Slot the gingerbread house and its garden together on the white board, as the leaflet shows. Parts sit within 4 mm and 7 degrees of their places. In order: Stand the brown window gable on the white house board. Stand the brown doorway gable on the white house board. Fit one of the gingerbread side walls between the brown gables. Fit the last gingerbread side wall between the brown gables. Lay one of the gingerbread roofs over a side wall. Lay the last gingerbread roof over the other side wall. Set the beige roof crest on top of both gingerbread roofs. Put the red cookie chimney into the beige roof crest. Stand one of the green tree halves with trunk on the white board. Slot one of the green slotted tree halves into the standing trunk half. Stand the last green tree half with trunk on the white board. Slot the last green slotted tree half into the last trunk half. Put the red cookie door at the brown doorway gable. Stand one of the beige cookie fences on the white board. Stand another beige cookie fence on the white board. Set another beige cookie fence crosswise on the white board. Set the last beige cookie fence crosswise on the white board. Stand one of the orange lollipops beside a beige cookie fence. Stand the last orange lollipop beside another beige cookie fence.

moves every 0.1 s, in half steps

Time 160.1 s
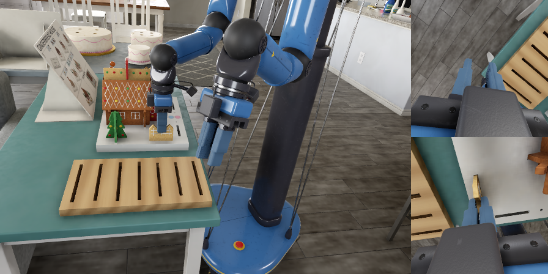C530 R485623464500600500481500598007e524553534 L518586374481594472438510577026e572557453

R500504500
R500508500
R500510500
R500510500
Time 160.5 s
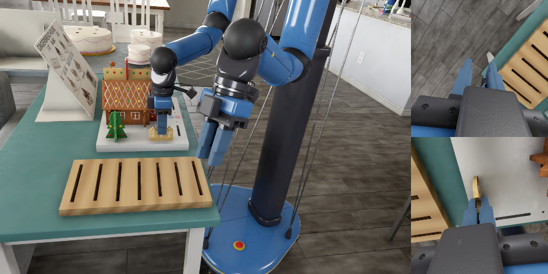C530 R485625464500600500481500598007e524553533 L518586374481594472438510577026e572557453

R500510500
R500510500
R500508500
hold
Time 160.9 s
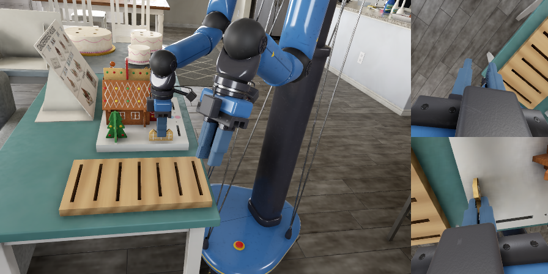C530 R485627464500600500481500598007e523552533 L518586374481594472438510577026e572557453

hold
R500500500500500500519
hold
hold
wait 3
